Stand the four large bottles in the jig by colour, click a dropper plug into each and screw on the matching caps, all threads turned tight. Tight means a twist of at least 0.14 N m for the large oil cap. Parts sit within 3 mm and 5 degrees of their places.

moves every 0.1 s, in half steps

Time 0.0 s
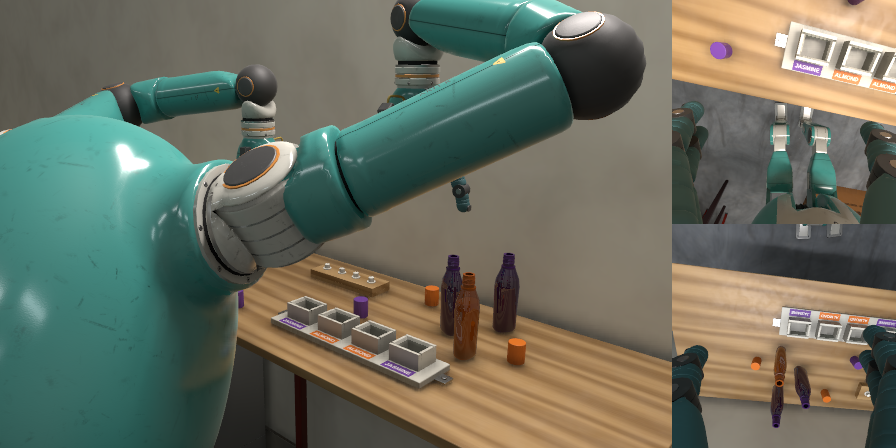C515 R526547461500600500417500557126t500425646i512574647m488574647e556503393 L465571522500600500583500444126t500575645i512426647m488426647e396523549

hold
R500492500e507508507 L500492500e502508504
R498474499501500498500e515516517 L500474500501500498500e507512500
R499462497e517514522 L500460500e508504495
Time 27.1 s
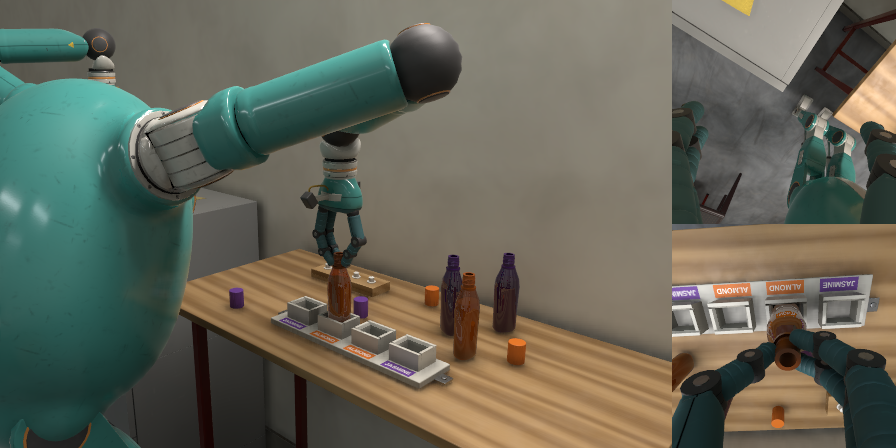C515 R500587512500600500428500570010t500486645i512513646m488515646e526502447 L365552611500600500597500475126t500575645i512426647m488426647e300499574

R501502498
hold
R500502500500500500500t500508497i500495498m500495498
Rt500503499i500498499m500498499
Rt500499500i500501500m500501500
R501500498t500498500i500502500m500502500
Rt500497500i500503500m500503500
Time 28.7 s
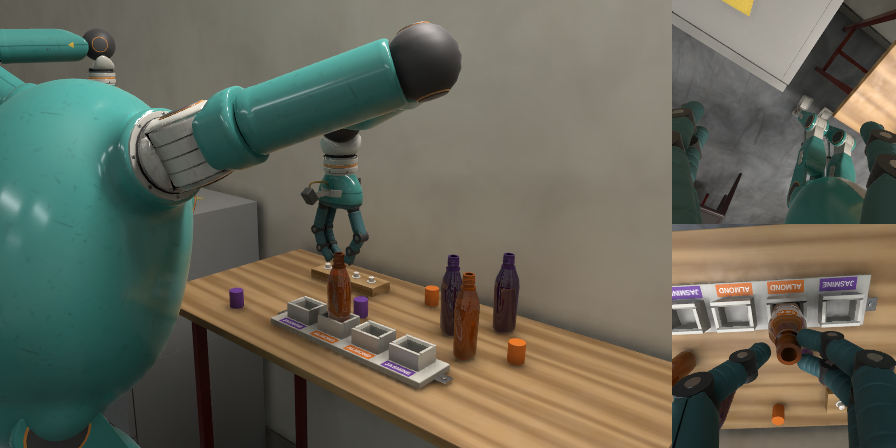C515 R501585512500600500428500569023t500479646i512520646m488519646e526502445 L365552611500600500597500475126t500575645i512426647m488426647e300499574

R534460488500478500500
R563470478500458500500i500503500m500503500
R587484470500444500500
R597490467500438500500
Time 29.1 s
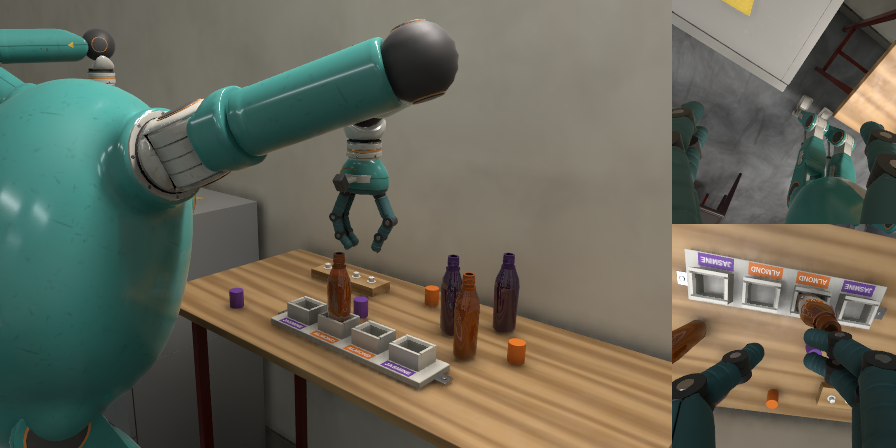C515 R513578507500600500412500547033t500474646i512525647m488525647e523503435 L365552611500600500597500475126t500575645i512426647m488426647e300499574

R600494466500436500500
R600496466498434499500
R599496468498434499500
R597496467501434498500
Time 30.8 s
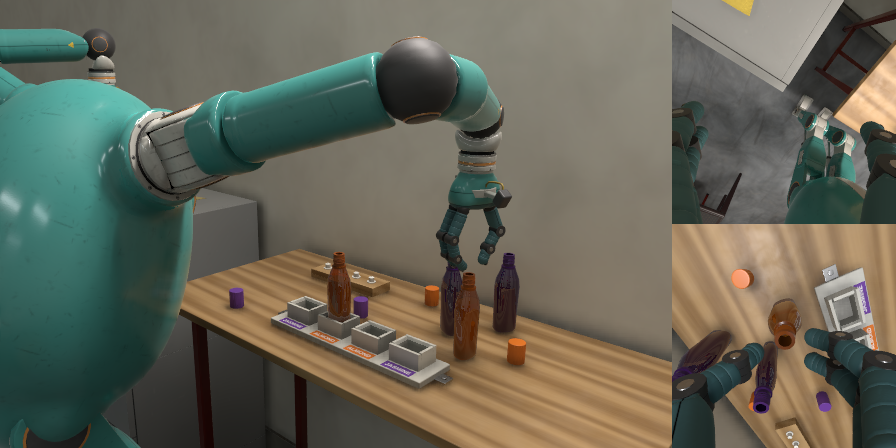C515 R555582494500600500410500456034t500474646i512525647m488525647e522507428 L365552611500600500597500475126t500575645i512426647m488426647e300499574

R502546504t500505500i500496500m500496500
R502540501t500506500i500495500m500495500
R500526500m500495500
R500512500t500506500i500495500m500495500
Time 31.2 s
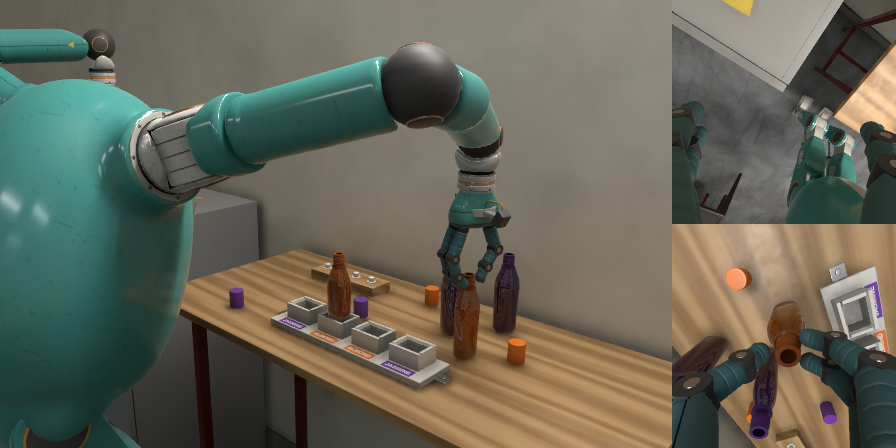C515 R555590494500600500410500456024t500480646i512521647m488520647e523508430 L365552611500600500597500475126t500575645i512426647m488426647e300499574

Rt500506500i500495500m500495500
R500500500t500506500i500495500m500495500
Rt500506500i500495500m500495500
Rt500506500i500495500m500495500
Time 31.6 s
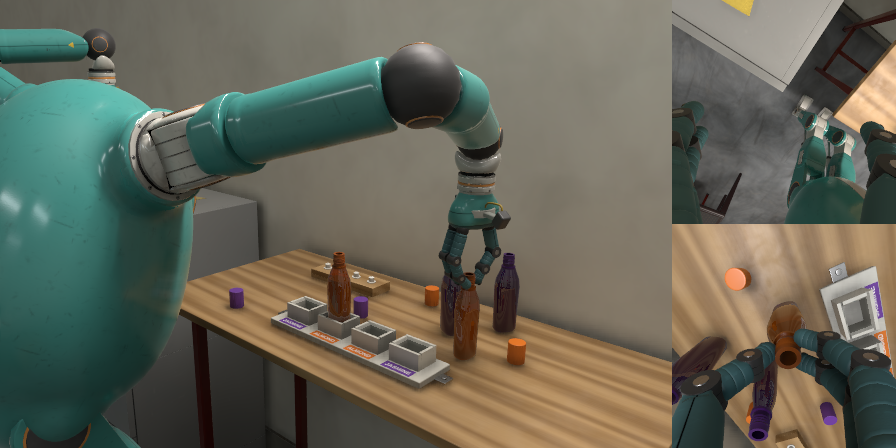C515 R555590494500600500410500456013t500486646i512516647m488515647e523509430 L365552611500600500597500475126t500575645i512426647m488426647e300499574

Rt500500499i500499500m500494500
Rt500504498i500498499m500497499
Rt500508496i500494497m500495497
R500498500t500512495i500493497m500494497
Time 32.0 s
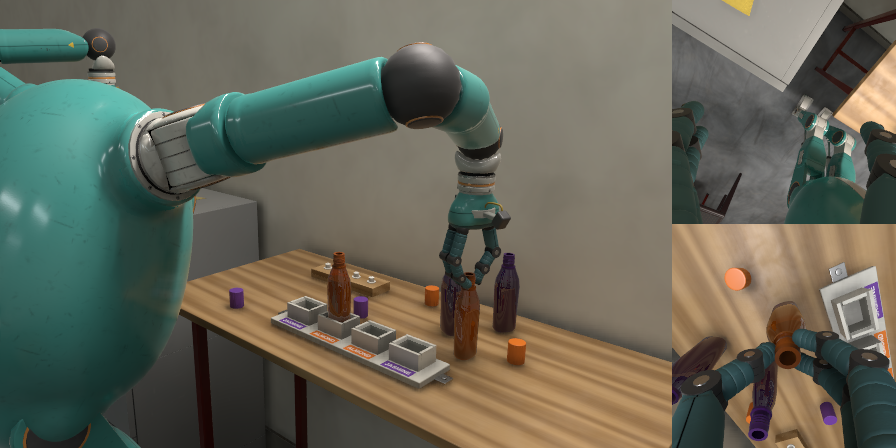C515 R555590494500600500410500456011t500486646i512515646m488514647e523509430 L365552611500600500597500475126t500575645i512426647m488426647e300499574

R500488500t500509497i500495498m500495498
R497474501i500495498
R493452500500506500500t500508497i500494498m500494498
R485432502500516500500
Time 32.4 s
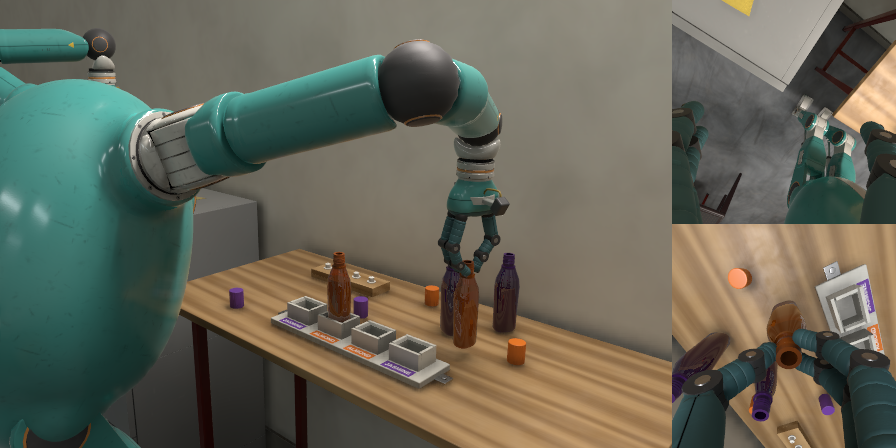C515 R554583494500600501409500460011t500487646i512515646m488514647e522508428 L365552611500600500597500475126t500575645i512426647m488426647e300499574

R457428504500546500500t500509496i500493498m500493497
R427438506499576502500t500510496i500492498m500492497
R413460507499590502500t500511495i500492497
R410480507499596502500
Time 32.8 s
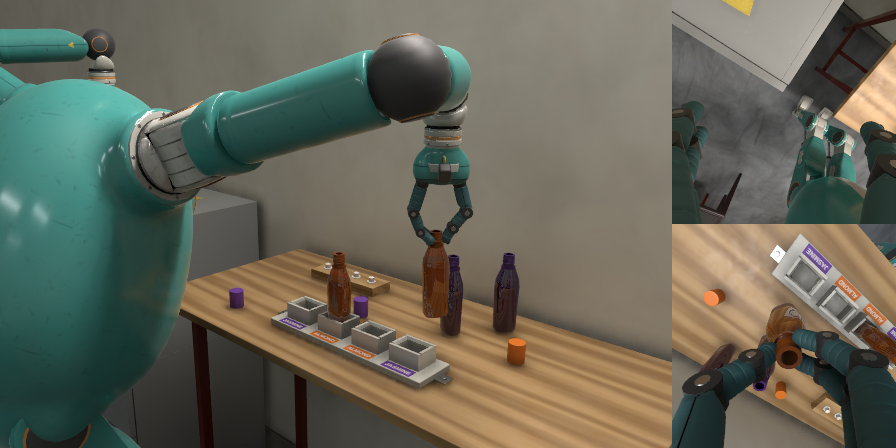C515 R539571495500600500401500513010t500488645i512515647m488514647e519506423 L365552611500600500597500475126t500575645i512426647m488426647e300499574

R410494507499598502500
R410502507499598502500
R417508507499590502500e497490501
R427514506499580502500
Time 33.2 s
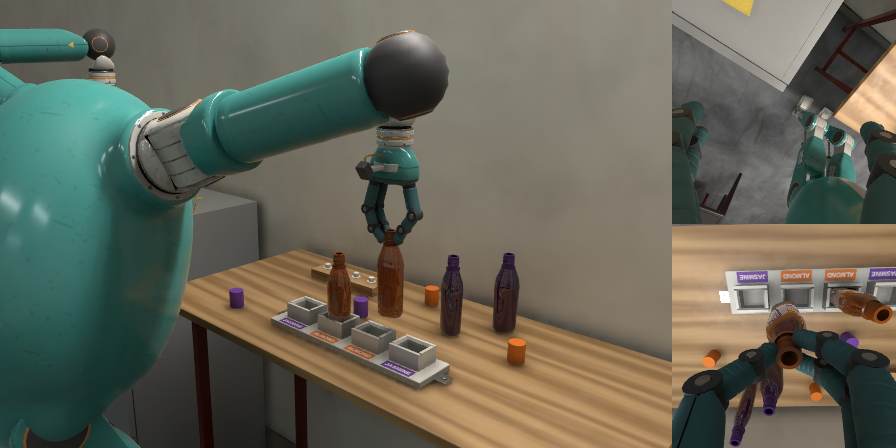C515 R520572497500600500431500572010t500488645i512515646m488514647e518505422 L365552611500600500597500475126t500575645i512426647m488426647e300499574

R452518505500556500500
R474522500500530500500
R490514501
R497506501501502503500
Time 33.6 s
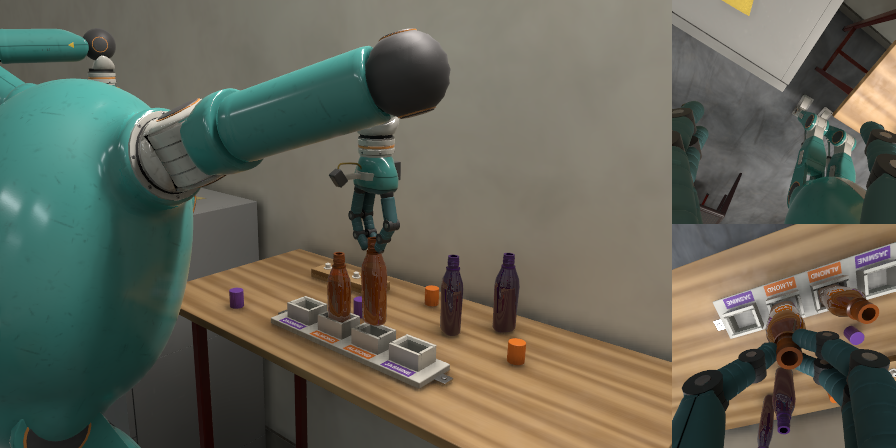C515 R515576497501600500447501585010t500488645i512515646m488514647e519505423 L365552611500600500597500475126t500575645i512426647m488426647e300499574

hold
hold
R501508503
R501518503
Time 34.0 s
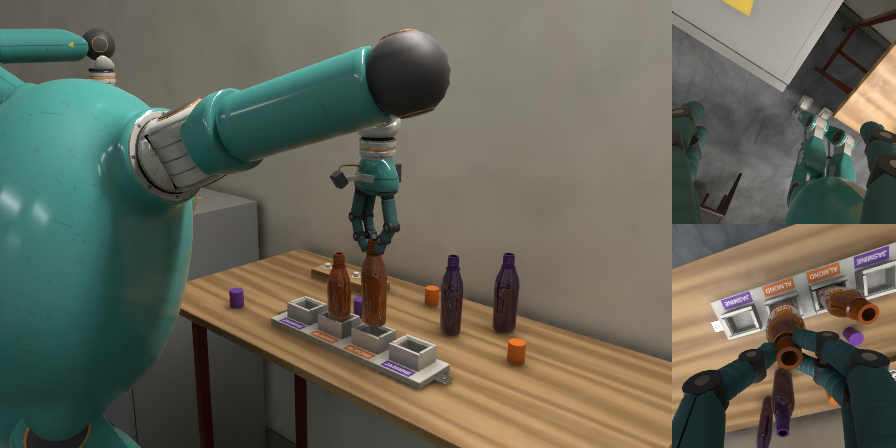C515 R515577498500600500447500585010t500488645i512515646m488514647e519505424 L365552611500600500597500475126t500575645i512426647m488426647e300499574

R499524502
R500528500
R502532497501500498500
R503534495
